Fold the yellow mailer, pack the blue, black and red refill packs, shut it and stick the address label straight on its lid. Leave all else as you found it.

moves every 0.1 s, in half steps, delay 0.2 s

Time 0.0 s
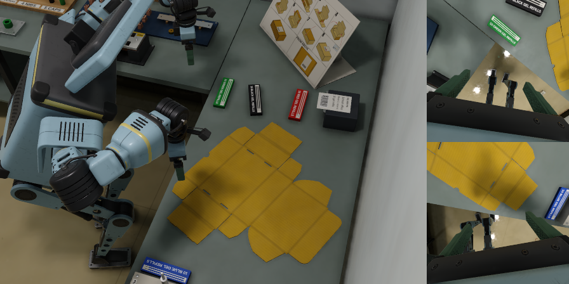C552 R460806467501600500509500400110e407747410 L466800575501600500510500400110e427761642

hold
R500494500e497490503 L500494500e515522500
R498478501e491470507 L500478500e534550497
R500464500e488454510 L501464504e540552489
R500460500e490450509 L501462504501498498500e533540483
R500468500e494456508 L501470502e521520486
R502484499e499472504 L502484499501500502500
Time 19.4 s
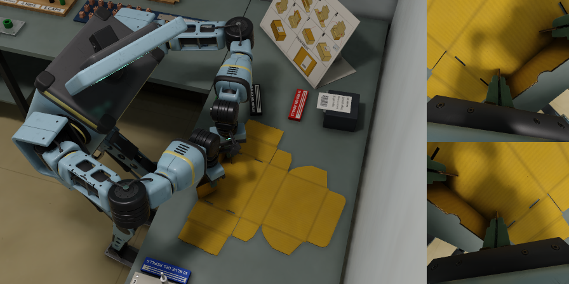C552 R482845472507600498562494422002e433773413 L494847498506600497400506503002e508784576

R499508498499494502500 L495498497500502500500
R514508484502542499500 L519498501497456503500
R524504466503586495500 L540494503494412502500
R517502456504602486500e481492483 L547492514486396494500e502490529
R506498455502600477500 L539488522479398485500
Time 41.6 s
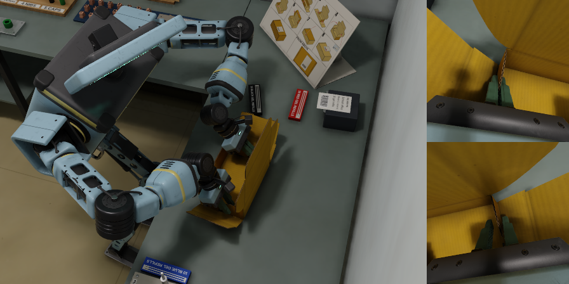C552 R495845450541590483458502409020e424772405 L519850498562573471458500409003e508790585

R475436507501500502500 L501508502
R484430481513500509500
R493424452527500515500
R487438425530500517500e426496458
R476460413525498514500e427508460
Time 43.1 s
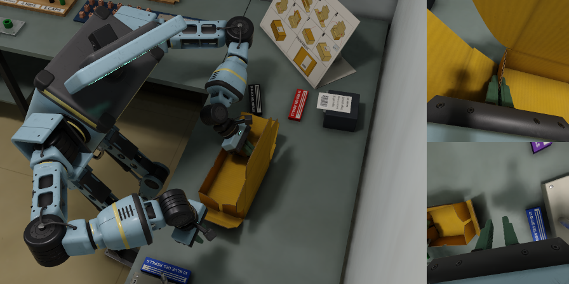C552 R476822414525596512458521412020e388771388 L519850498563572471459500409003e508790585

R502500499
R504500499
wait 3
R503534495505498505540
R506564492510496507540
R509570502508496506540
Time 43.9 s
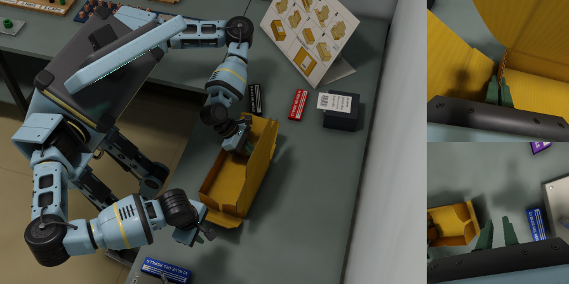C552 R477823413525596512458522412020e389773388 L519850498563572471459500409003e508790585

R512554522503498503500
R522522548
R533494566496500499500e544482515
R533482566493502498500e547476518
R529484558493502498500e543476519
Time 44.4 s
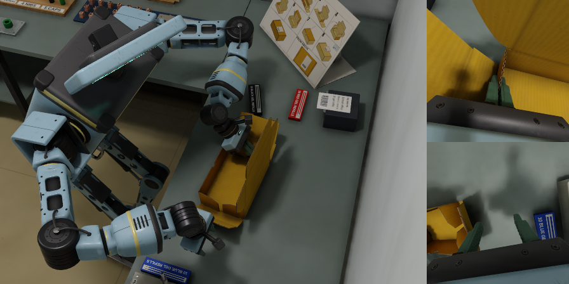C552 R481836420520596517459524412064e397775389 L519850498563572471459500409003e508790585

R530486562494502493500
R533488572492502488500
R533488568490504480500
R532500562489506476500
R527514551487506477500
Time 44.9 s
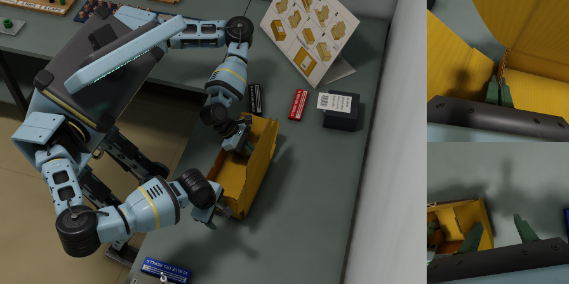C552 R489830438528595509459521411064e408770395 L519850498563572472459500409003e508790585

R520522542487506477500
R515526533488504478500
R511530524482504480500e533502520
R507534517475504484500e540502526
R505536509471502492500e546500533
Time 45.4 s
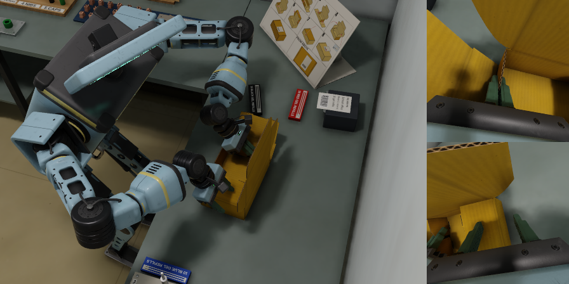C552 R495835450549587496459519411063e416770399 L519850498563572472459500409003e508790585

R502538499473500499500e542504530
R500536494481500505500
R497538488489500505500
R494534485
R495526489
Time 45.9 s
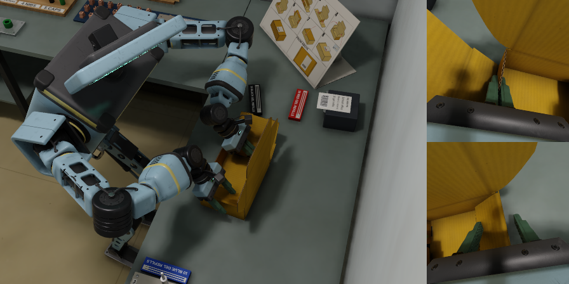C552 R496844452553582477458501409064e425772406 L519850498563572472459500409003e508790585

R498518492
hold
hold
hold
R500502500500500500460
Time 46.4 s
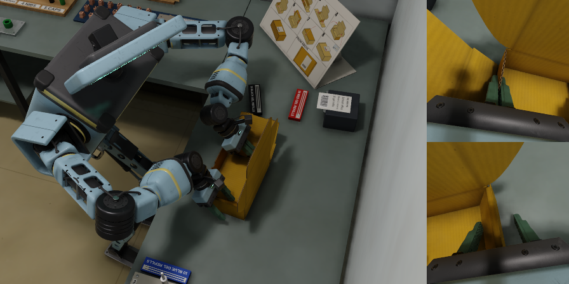C552 R495849450553582476458500409064e425774405 L519850498563572472459500409003e508790585

R502504501500500500460
R502502499501500502460
R500498494500500500460
R498496492498502501466
R497498490
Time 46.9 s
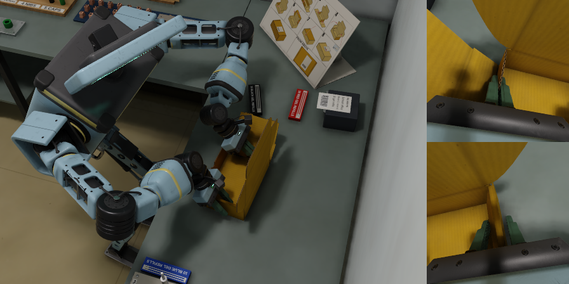C552 R495849451553582478459501409025e425774405 L519850498563572471458499409003e508790585

hold
hold
hold
hold
R502502501500500500497
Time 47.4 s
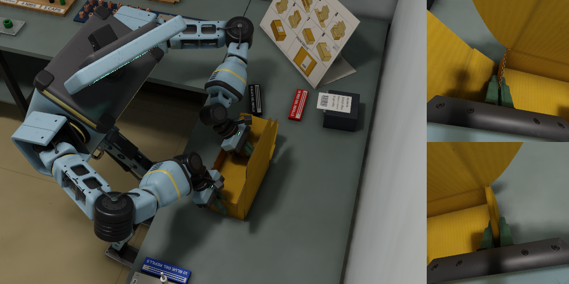C552 R494849449552582476458500409009e424774404 L519850498563572471458500409003e508790585

R502506501
R501514502
R501524502500500500508
R501536502
R501536502
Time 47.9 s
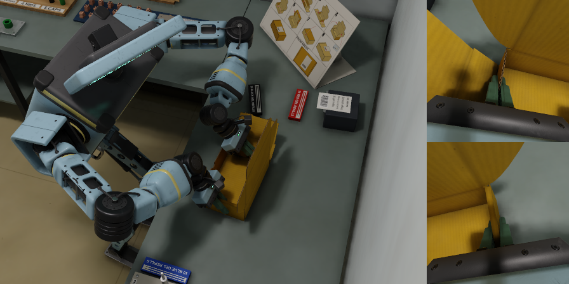C552 R494850449553582476459500409010e425775404 L519850498563572471459500409003e508790585

R501538502
R502542499500502500508
R502542499
hold
R504538499496500495500
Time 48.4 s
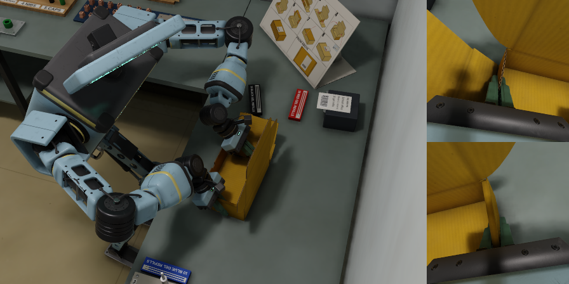C552 R494853450550584478458501409010e425776405 L519850498563572471459500409003e508790585

R504534499
R504524499
R506512498
R506500498
R506492498
R504492499
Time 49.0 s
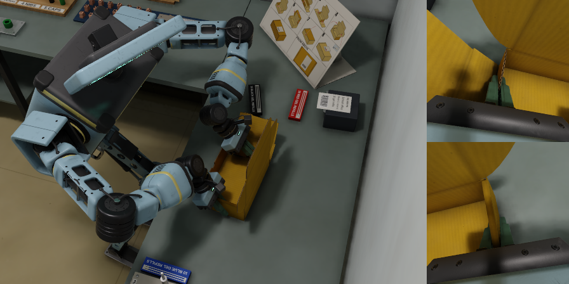C552 R494852450551583477458501409010e425776404 L519850498563572471459500409003e508790585

hold
hold
hold
R504500499499500498510 L502508501500498500517
R506500498499498498505 L500506500
L496500499
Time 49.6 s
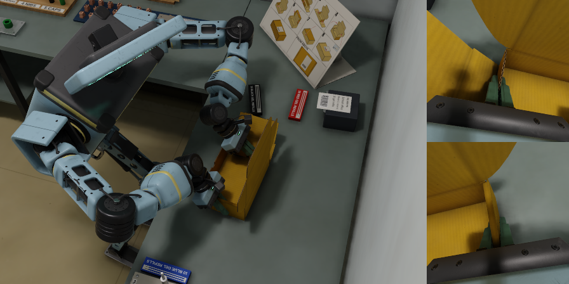C552 R494851450552582477459500409010e425776404 L519850498563572471459499409003e508790585

L490494501501500498500
L483484505
L475472509
L472468510
L475464513501500504500
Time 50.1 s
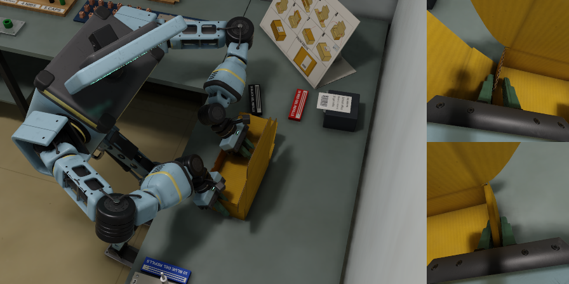C552 R495851449553582477460500409015e425776404 L516848499563572472459500409020e508788585

L499448519505502524500
L525428524507502546500
L535418528507504556500
L533418530507504556500
L537440550505504546500
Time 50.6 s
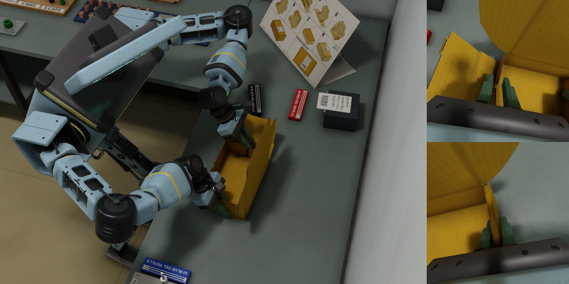C552 R495851449553582477460500409015e425776404 L516833504545585474459494409020e507778596

L541468572501504533500
L542494590500504523500e480510576
L541506596500502515500e475510575
L541510596499502511500e473514574
L537510587499502511500
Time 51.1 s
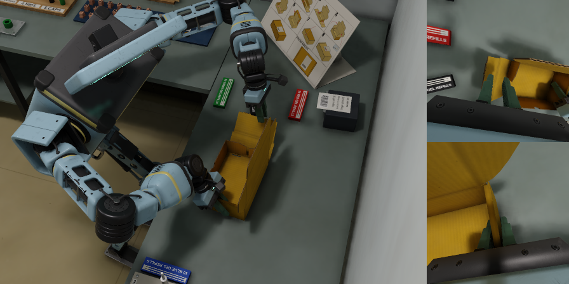C552 R495851449553582477460500409015e425776404 L527822522513596475460482410020e502778614

L523506554
L507504517
L500500500
hold
hold
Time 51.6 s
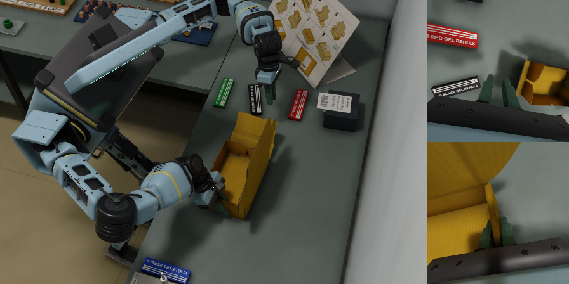C552 R495851449553582477460500409015e425776404 L533824537507596474460479411020e498780622

hold
hold
hold
hold
L497532503498500507540
L493562504497500513540
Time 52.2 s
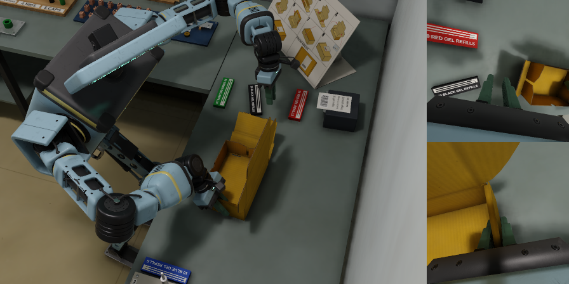C552 R495851449553582477460500409015e425776404 L533824537508596474460479411020e498780622

L491568496499500513540
L488552478502500506529
L478522450502500499500
L469494428501498496500e523486448
L471478427502498493500
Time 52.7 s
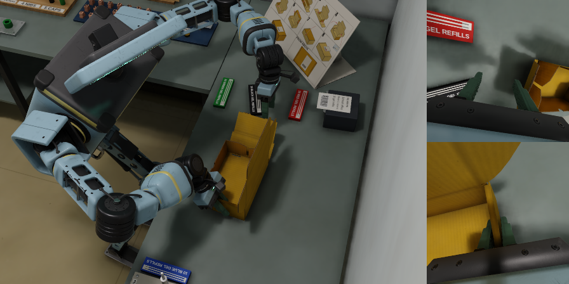C552 R495851449553582477460500409015e425776404 L530837532500597474462476411064e500785619

L472478437502498493500
R501500502 L472478435499498490500
R501500504 L467484428494498485500
L471494427492496479500
L473500433489494476500
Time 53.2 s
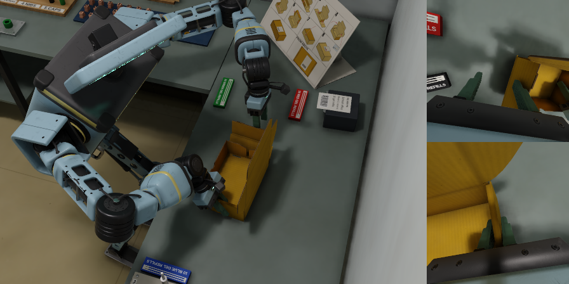C552 R495851449553582477460500409015e425776404 L522831513510596474462479410064e505781605

L477512446489494474500e507498465
L482522457491494474500e506502469
L486526466493496475500e505508467
L489530474497496474500e505508467
L493532483504496470500
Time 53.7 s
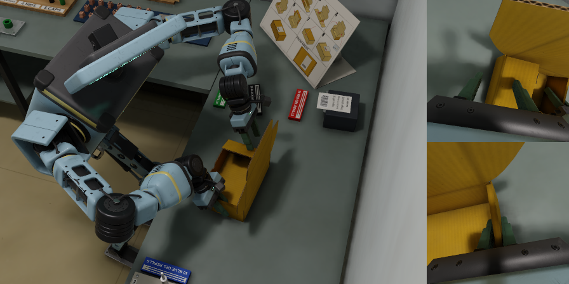C552 R495851449553582477459500409015e425776404 L516835499533588467462481410063e507781595

L497534490513498472500
L499538498517500479500
L503538503518500489500
L505536511
L506532513
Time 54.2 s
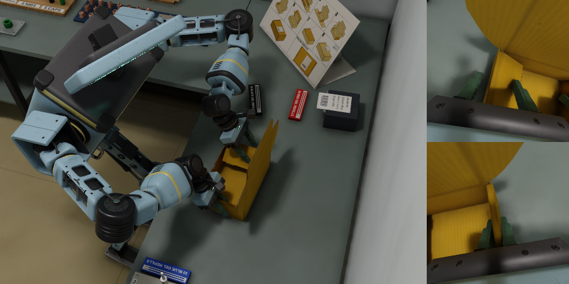C552 R495851449553582477459500409015e425776404 L515844497552582476460498408064e508783583

L506524513
L504516507
L501510504502500499500
hold
hold
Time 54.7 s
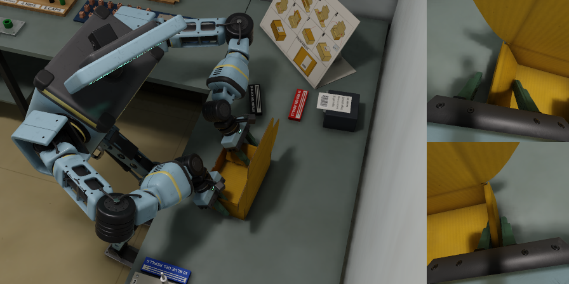C552 R495851450553582477460500409015e425776404 L516849499552582477461499408064e508786585

hold
L499502498500500500460
L499502496500500500460
L502500499502500499460
L503498503502500499460
L503496503500500500472
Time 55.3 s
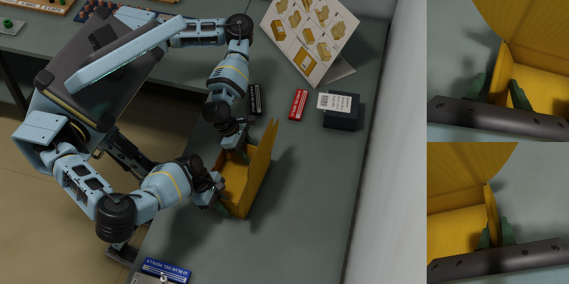C552 R495851450553582477460501409015e425776404 L516850499552582477460500408035e508786584

hold
L501500502502498499500
hold
hold
hold
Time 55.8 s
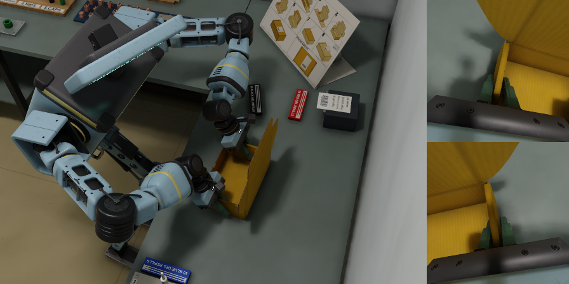C552 R495851449553582477460500409015e425776404 L516849499552582476461498408014e508786585

R500500500500498500497 L502500499502500499497
L502504499
R500500500500498500497 L500514500
L500522500
R501500502500500500497 L498532501
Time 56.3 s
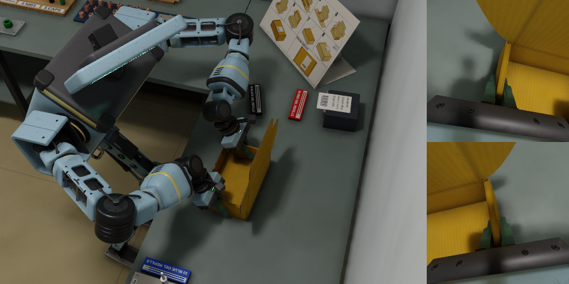C552 R495851449553582478461500408010e424776404 L516850499552582477460500408010e508786585

L498544501502498501508
L498546501
L502538499
L502538499
hold
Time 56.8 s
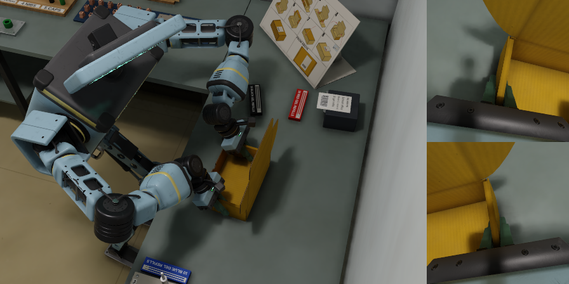C552 R495851449553582477461500408009e424776404 L516853499551583478460500408010e508788584

R502502501 L504536499
R502504501 L504534499
R502512501 L504522499
R502522501 L504510499
R502530501 L503498497
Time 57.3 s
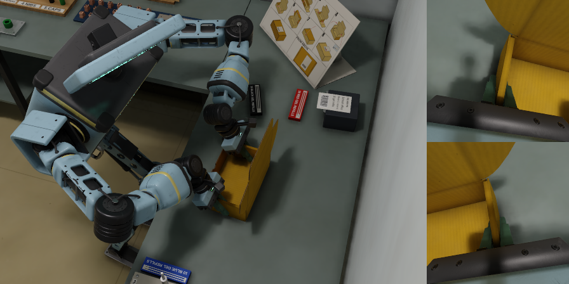C552 R495851449553582477460500408009e424776404 L515853499550584478460500408010e508788584

R502538501 L503490497
R502542501e510518506 L503490497
R502542499500500500500
hold
hold
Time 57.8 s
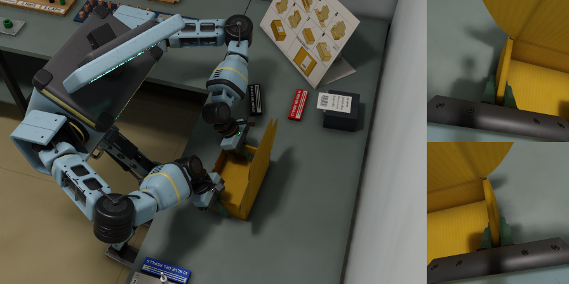C552 R494852449553582479461501408010e424776404 L515852500552582478461501408010e508787584

R504528499
R504516499
R504504501
R504494501
R504492501
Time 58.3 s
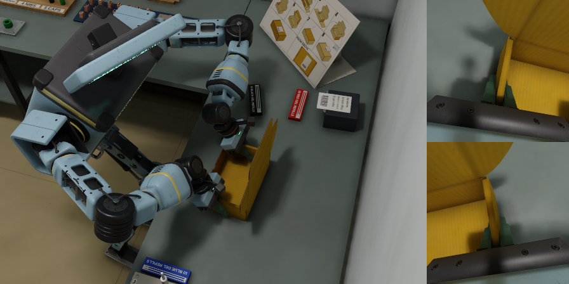C552 R494852449551583478461500408009e424776404 L516852499552582478461500408010e508787584

hold
hold
hold
R501500502499500498525 L500502500500500500524
L500500500
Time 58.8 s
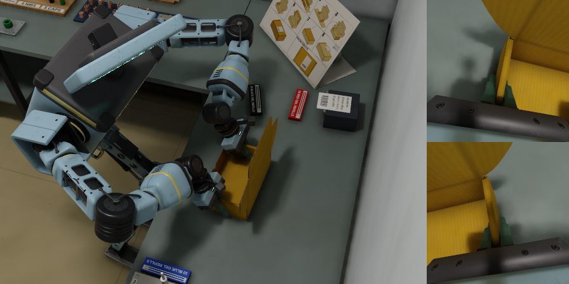C552 R495851449552582478461500408009e424775404 L516851499553582478461500408010e508787584

R500496500500500500500 L500494500
R500488500 L498488501
R490472503 L489474505
R477458508 L478456510
R466432514 L469430515
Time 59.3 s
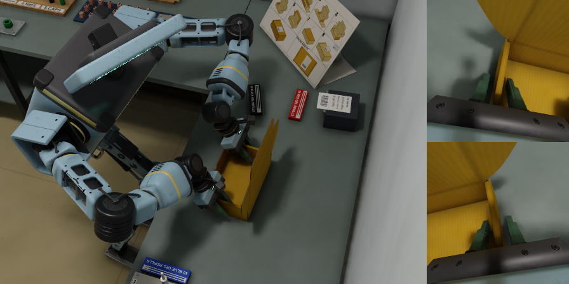C552 R494848450552582478461500408034e423773404 L515848500553582477461500408034e508786585

R457416510501500502500e467446493 L465418522499496502500
R441434475504500513500e437452474 L484438548494470510500e494464531
R426464437507500525500e409474455 L508470575488442518500e494484547
R417482417509498531500e392492449 L522486585486430523500e496498559
R414490414509498533500 L520492588486428523500
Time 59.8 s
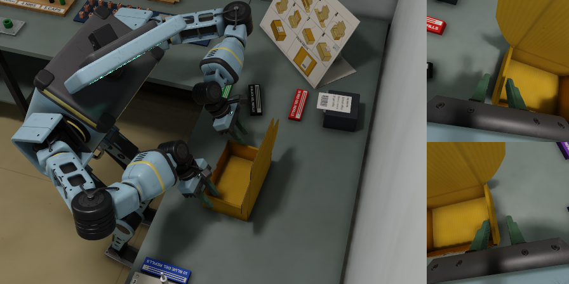C552 R480831445545587480461499408034e409763397 L510832510551584485482493402034e507777592

R414494416509498533500 L518492588487428522500
R414500416509498533500 L518494586487428522500
R414508414509500533500e412542475 L517500584486428523500
R414514414509500533500e418542481 L517502583486430523500
R414520414509498533500 L517504583487430522500
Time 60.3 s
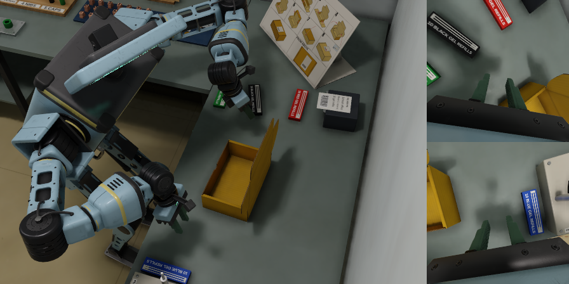C552 R457830421518598488464495407034e382769387 L515830534535593502551483416034e503780611

R420524421508498529500 L515506583487430522500e469506569
R449518450503500520500 L514512581486430523500e464508566
R481508483500500508500 L516514579486430523500e462514565
R497502497 L516520581486430523500e459516561
L514520573487434520500
